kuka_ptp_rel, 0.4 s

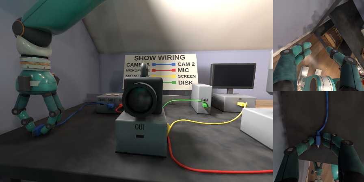R joints 142 15 -123 60 137 -60 162, 564 100 802, 3 4 -100, -29 -96 -5, 24, tips 0 -21 146, 12 20 146, -12 20 147. L joints -24 27 -16 127 -6 -25 147, 237 236 547, 68 -18 -72, 23 -87 44, 40, tips 0 29 145, 12 -28 146, -12 -28 146. Torso joints 352. Base. Camera 177 -32 934, 93 -35 -12, -35 -94 0

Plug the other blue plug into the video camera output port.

R: GRIP(7.0)
R: SET_thumb({thumb_x 0.0, thumb_y 7.8, thumb_z 0.0})
R: SET_index({index_x 0.0, index_y -5.3, index_z 0.1})
R: SET_middle({middle_x 0.0, middle_y -6.2, middle_z 0.0})
L: GRIP(39.8)
